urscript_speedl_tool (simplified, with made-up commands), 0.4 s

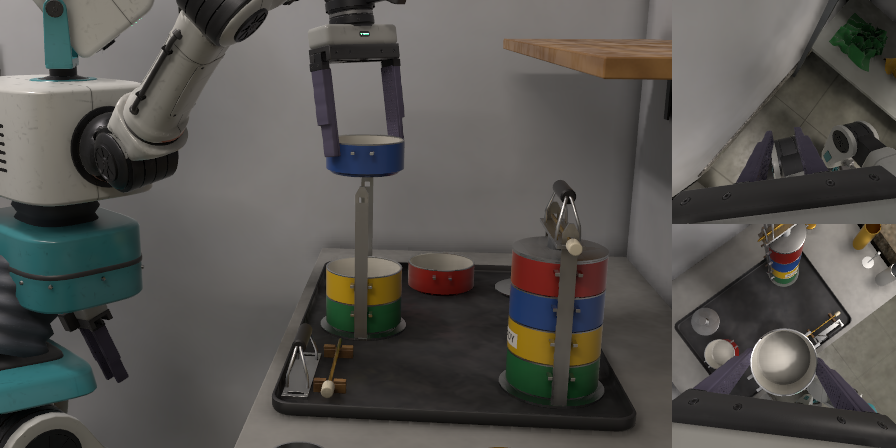R 42 167 1174, 12 98 -14, -77 0 -63, 111. L -436 676 1528, 36 93 5, 64 -21 -74, 40. Base. Camera 1265, 0 24 97, 100 0 0

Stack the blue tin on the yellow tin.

right: speedl(in_tool([-0.015, 0.000, 0.080, 0.00, 0.00, 0.00]), a=5)
right: rq_move(54)
left: speedl(in_tool([0.000, 0.000, 0.000, 0.00, 0.00, 0.00]), a=5)
left: rq_move(176)
set_base([0.000, 0.000, 0.000])
